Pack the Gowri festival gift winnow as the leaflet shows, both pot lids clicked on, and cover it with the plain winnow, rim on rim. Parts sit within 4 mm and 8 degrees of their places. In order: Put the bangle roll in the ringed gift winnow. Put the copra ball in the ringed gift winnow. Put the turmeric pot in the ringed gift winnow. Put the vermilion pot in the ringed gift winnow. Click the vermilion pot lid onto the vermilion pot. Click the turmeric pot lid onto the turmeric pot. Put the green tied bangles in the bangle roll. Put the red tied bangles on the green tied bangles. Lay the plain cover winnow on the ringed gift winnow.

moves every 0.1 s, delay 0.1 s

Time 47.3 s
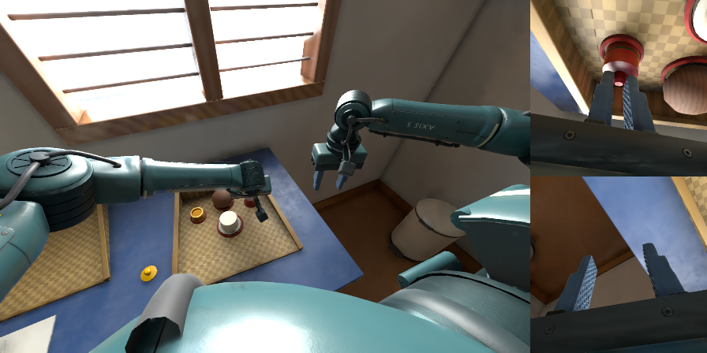C545 R543601338500600500400500492052e611541306 L488625352492586550401500484012e434546289

hold
hold
L500503500
L500506500500500500516
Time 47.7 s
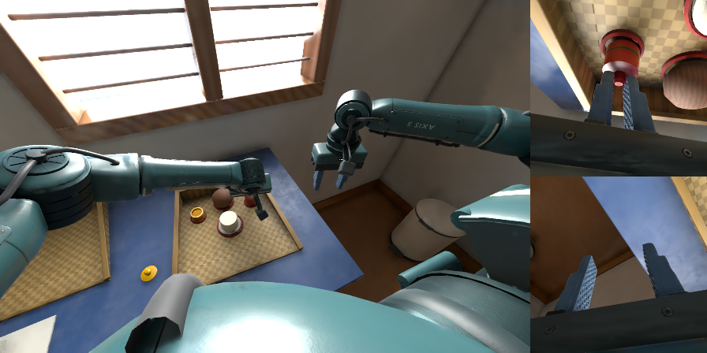C545 R543601338500600500400500492052e611541307 L488624353491586550401499484012e434545290

L500505500
hold
hold
L499498500
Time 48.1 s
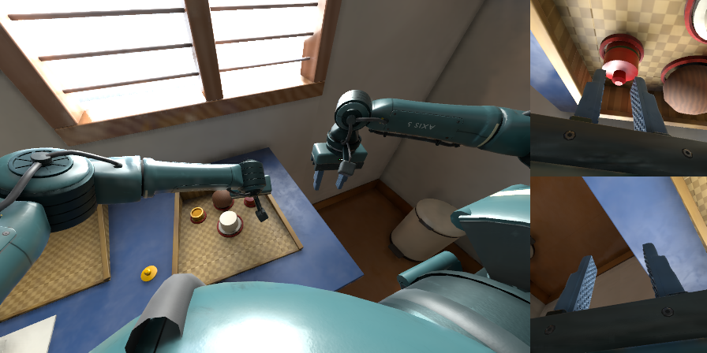C545 R543601338500600500400500492052e611541307 L488625353491586550401499484028e434546290

L497488499
R496501499500499500500 L492476497
R480503492501494500500 L478470491497498499500
R461506485502489500500e479501523 L464471485495495499500
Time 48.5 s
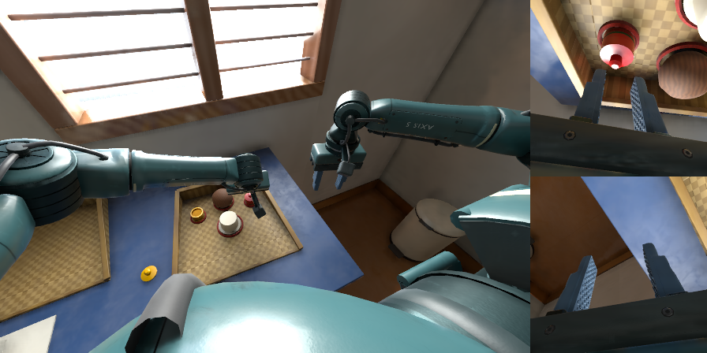C545 R542601338500600500400500491052e611542307 L485618352491587549401499484028e431543289

R451507482502486500500 L454477482493494499500
R450506482502486501500 L451485480493493499500
R451507481502486501500 L449488480493493498500
R451507481502486501500 L449489479492493498500
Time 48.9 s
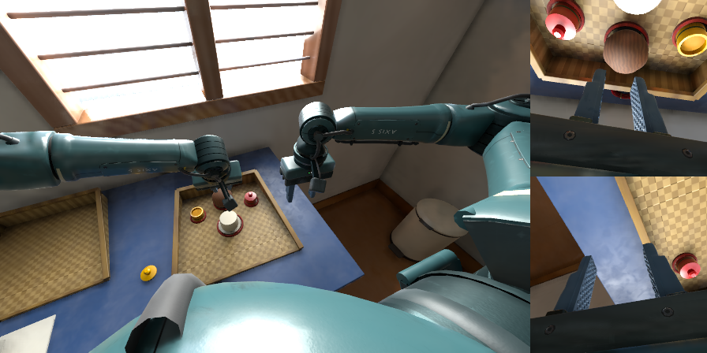C545 R522603330499600503404500471052e598542318 L466609344489591540403500475028e415534284

R451507480502486501500 L448489479492493498500
R451507481502486501500 L449490479493493498500
R451507481502486502500 L449489479493494498500
R451507481502486502503 L449489479493494498500
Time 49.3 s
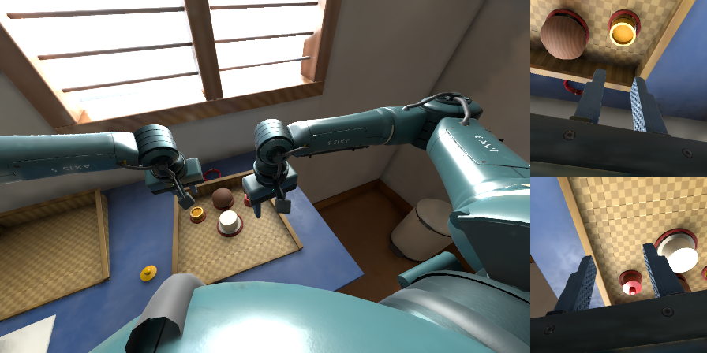C545 R501606322497600506412501452052e579546328 L444604335489595530406500465028e398530273

R451507481502486502500e449504510 L450489480493493497500e471493469
R451507481502487501500 L450489480493493497500e474494468
R451506481501487502500 L450488479493493497500e477495468
R450507480501486502500 L450489479493493497500e479497467
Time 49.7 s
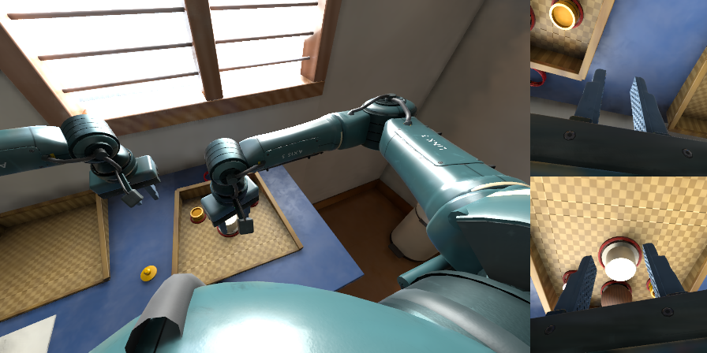C545 R480610314494600508424501435052e557548333 L423600326491598519410500456028e385528259

R451507480501486502500 L450489480493494497500e482498468
R451506481502486502500 L450489480493494497500
R451506481501486502500 L450488480494493497500
R450507480501486503500 L450489480494493496500
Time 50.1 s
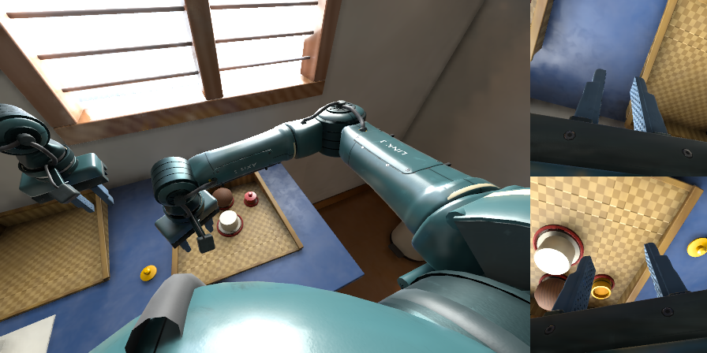C545 R459612305490599508439501421055e535550330 L402594317494599508415500448028e377526245

R451508480501486503500 L451494480494494496500
R452509480501486503500 L456500482495495497500
R453513481501487502500 L473502489497496498500
R457515483501489502500 L490501496
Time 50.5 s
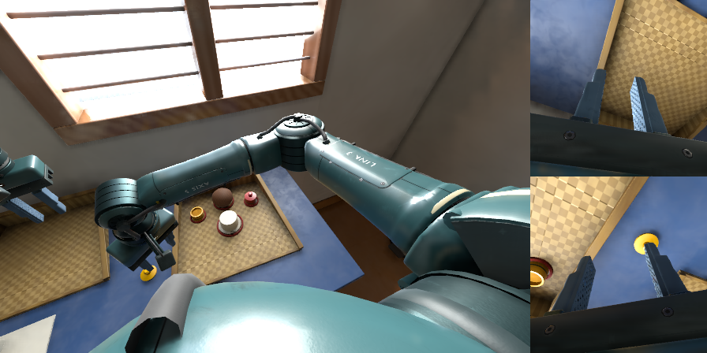C545 R438616297486599507457500410055e516552323 L382592308500600501419500441028e372528235

R473510490500493502500
hold
R500500501
hold
